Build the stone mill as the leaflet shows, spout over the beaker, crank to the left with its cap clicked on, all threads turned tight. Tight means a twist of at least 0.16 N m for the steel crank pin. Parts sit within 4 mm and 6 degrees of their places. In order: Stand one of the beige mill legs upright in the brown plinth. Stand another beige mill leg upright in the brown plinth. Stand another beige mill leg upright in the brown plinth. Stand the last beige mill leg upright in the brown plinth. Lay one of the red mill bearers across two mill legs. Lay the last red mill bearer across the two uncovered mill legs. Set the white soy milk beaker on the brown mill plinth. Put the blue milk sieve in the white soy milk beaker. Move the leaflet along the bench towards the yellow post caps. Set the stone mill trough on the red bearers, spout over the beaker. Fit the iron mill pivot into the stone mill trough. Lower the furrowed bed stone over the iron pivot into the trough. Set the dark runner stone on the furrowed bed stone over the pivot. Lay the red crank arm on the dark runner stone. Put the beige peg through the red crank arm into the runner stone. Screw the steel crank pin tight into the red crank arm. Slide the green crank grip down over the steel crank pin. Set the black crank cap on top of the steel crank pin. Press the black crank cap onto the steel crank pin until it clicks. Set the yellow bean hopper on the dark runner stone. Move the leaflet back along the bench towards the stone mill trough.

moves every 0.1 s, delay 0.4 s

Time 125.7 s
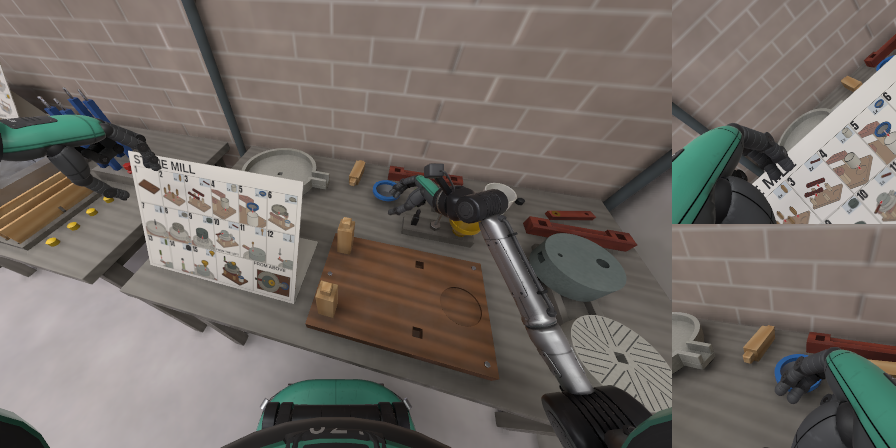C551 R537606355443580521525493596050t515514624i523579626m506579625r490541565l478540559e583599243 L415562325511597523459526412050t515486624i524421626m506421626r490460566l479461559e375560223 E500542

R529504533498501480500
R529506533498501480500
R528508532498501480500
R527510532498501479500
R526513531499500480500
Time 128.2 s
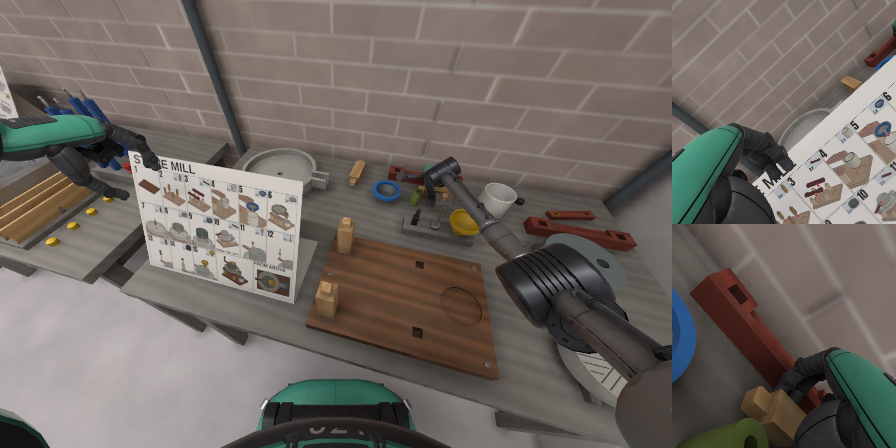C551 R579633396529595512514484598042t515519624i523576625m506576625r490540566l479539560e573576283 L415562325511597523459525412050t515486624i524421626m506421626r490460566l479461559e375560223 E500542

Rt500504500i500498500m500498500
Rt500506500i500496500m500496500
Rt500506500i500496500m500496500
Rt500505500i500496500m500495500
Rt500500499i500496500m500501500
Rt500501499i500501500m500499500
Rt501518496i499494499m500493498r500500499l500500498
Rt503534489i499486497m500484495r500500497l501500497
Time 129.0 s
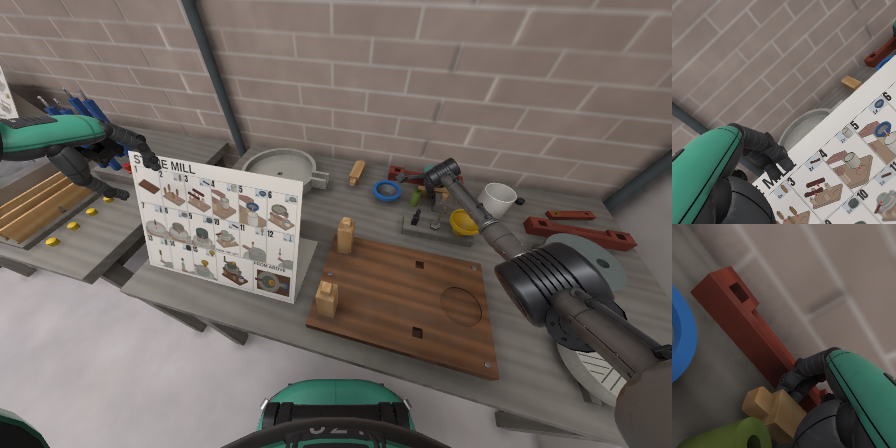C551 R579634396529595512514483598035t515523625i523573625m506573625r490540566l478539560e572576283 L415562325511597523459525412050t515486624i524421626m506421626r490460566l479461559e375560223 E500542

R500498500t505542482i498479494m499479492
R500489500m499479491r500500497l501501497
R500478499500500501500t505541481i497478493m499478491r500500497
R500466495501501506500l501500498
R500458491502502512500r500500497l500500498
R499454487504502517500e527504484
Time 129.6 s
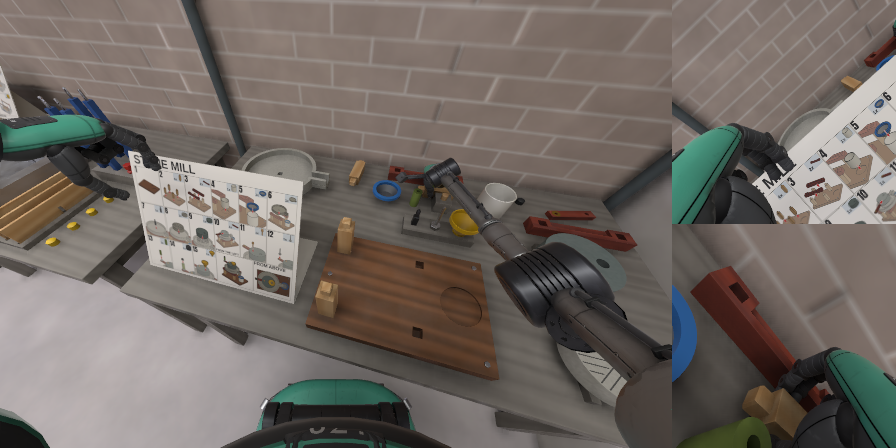C551 R579634396529595512514483598030t515526624i524571625m506572625r490540564l479539557e572576283 L415562325511597523459525412050t515486624i524421626m506421626r490460566l479461559e375560223 E500542

R498453483504501519500r500501497l500500498
R497455479504501520500
R495456477504501520500r500501498l500501498
R494459474504501520500
R493462470504501520500r500501498
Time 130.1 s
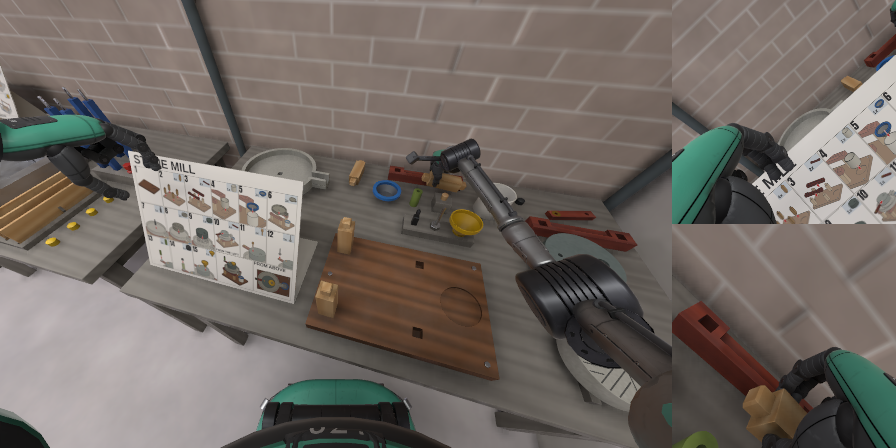C551 R578618393516598514519483597030t515527624i523571625m506571625r490540560l479540554e581578278 L415562325511597523459525412050t515486624i524421626m506421626r490460566l479461559e375560223 E500542

R492466466504500520500
R491469464504500520500t504540481l500501499
R490474461504501520500r499501499
R488479458504501520500
R487485455503500520500
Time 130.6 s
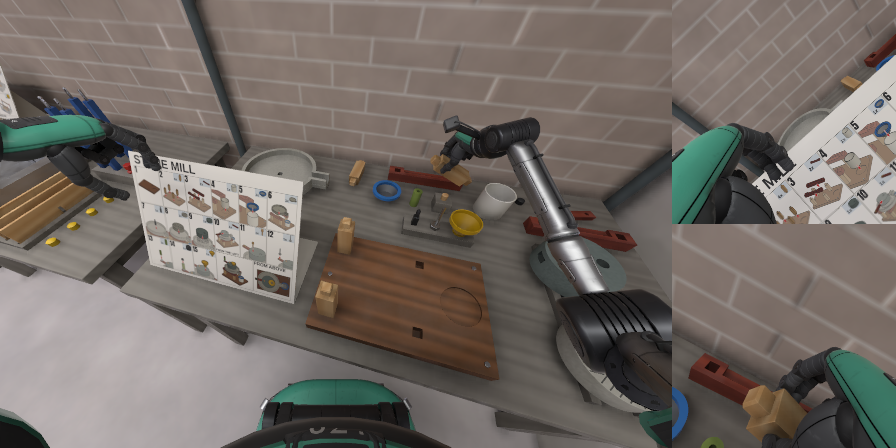C551 R574597381483596522526483595030t515526624i523571625m506571625r490541557l478541552e591581268 L415562325511597523459525412050t515486624i524421626m506421626r490460566l479461559e375560223 E500542

R487490454503500521500
R487497454504501521500
R486503454504501520500
R486510454504500520500
R487516455504500520500
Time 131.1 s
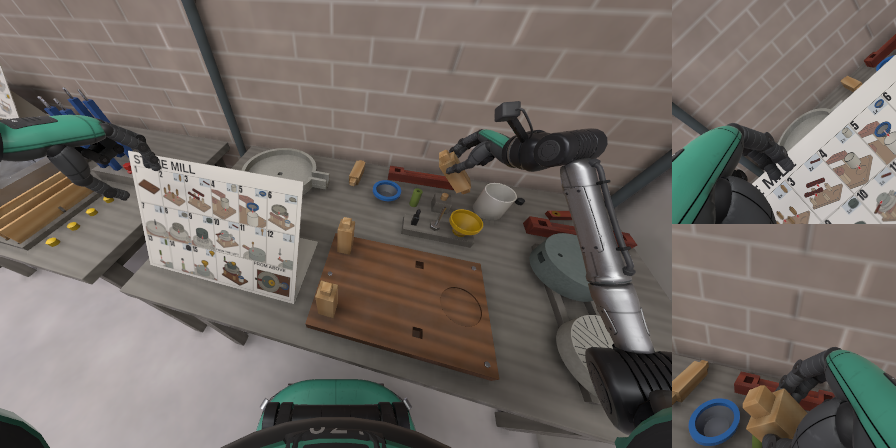C551 R568584362453583529533486593030t515527624i523571625m506571625r490543556l478542551e596589251 L415562325511597523459525412050t515486624i524421626m506421626r490460566l479461559e375560223 E500542

R488524457503500521500
R489529460503501520500
R490533466504501519500
R492535472504501518500
R495532480503501515500
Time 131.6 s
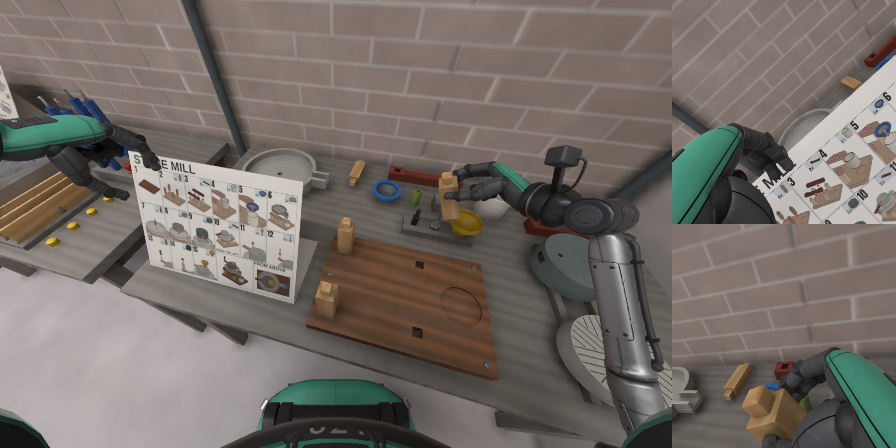C551 R560584341430563535538491592030t515527624i523571625m506571625r490543556l478542551e587599224 L415562325511597523459525412050t515486624i524421626m506421626r490460566l479461559e375560223 E500542

R497526486502501512500e489495479
R498515492501500507500e498496489
R499507497
hold
hold
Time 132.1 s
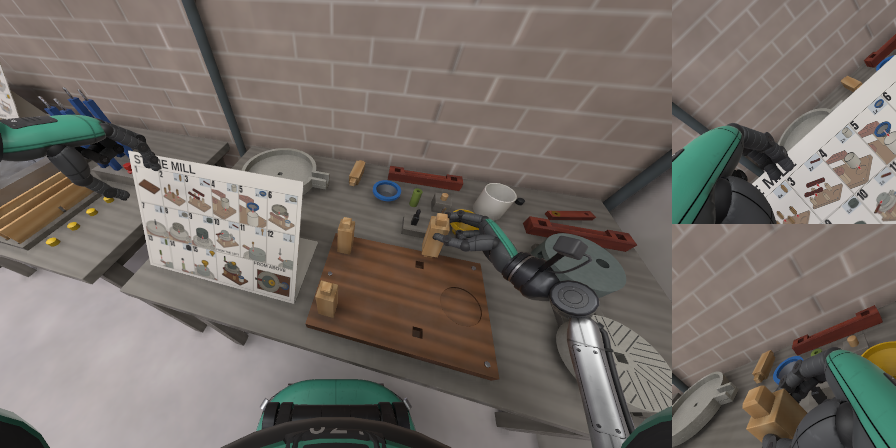C551 R554599323414532540541498591030t515527624i523571625m506571625r490543556l478542551e572600200 L415562325511597523459526412050t515486624i524421626m506421626r490460566l479461559e375560223 E500542

hold
R500500499
R500503499501499500500
R500505499502498500500
R500506499503497500500
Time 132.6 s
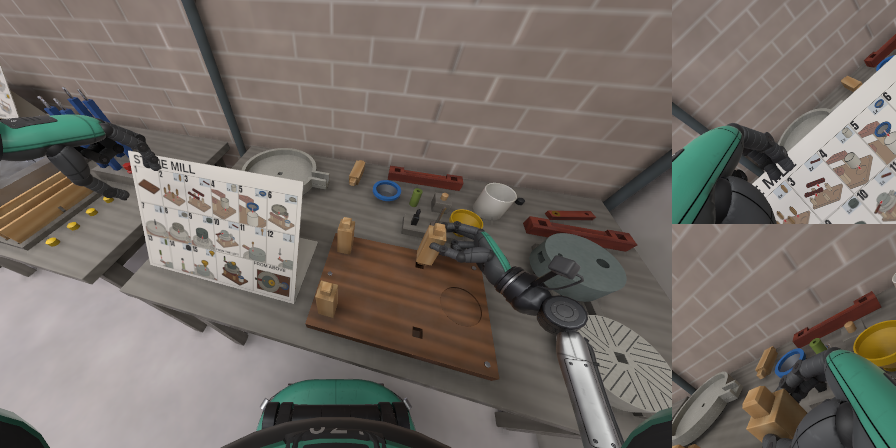C551 R554603321412526540541500591030t515527624i523571625m506571625r490543556l478542551e571599197 L415562325511597523459525412050t515486624i524421626m506421626r490460566l479461559e375560223 E500542

R500506499
R500506500t503540482i499478493e504499500
R500506500501499500500e506498500
R500506499e506498500
R500506499e503499499
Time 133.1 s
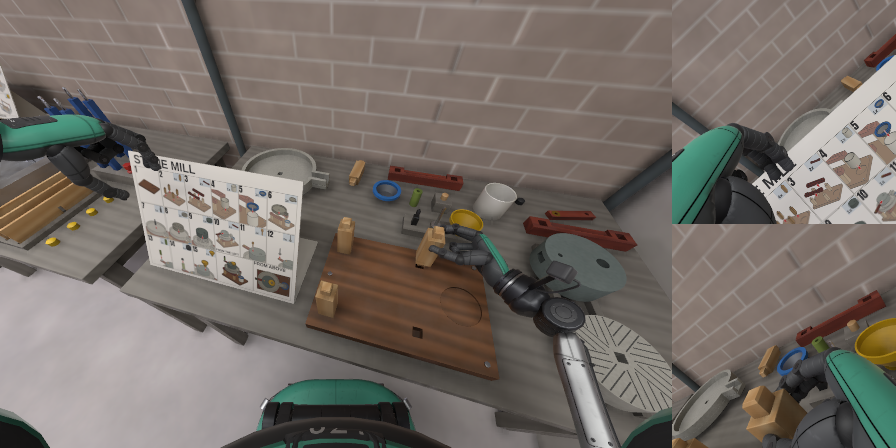C551 R553605321411525538539497592030t515527624i523571625m506571625r490543556l478542551e571600197 L415562325511597523459525412050t515486624i524421626m506421626r490460566l479461559e375560223 E500542

R500507500e503499499
R500500500500500500500
R500499500
R500500500499500500500
hold
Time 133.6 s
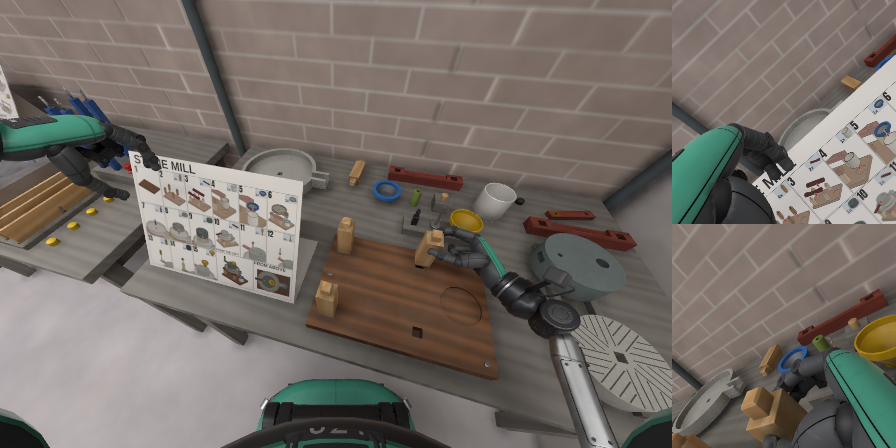C551 R554607321411524538538495592030t515526624i525571625m507571625r490543556l478542551e573599198 L415562325511597523459526412050t515486624i524421626m506421626r490460566l479461559e375560223 E500542

R500500500t505540482
hold
hold
R500497500
R500494500
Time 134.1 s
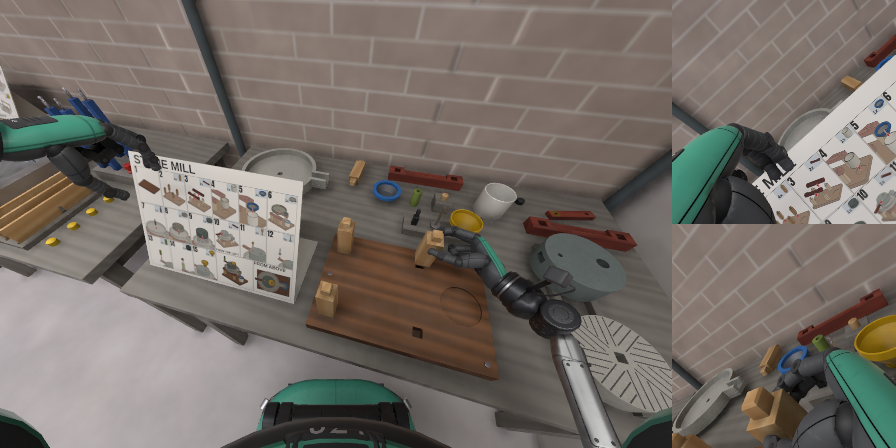C551 R554607321411524538538496593030t514526624i525571625m507572625r490543556l478542551e574599197 L415562325511597523459525412050t515486624i524421626m506421626r490460566l479461559e375560223 E500542

R500494500
hold
hold
Rt506540482
hold
hold
